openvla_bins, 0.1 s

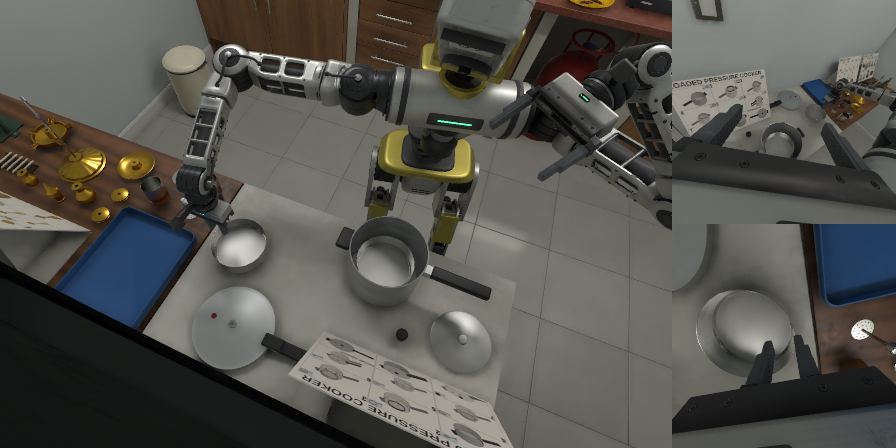R -320 9 989, -2 50 86, -92 -34 18, 28. L 302 -127 594, -81 56 16, -46 -78 42, 110. Base. Camera 941, 2 -51 -86

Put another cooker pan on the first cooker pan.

125 131 134 128 128 128 65 128 128 128 128 128 128 255 128 128 128
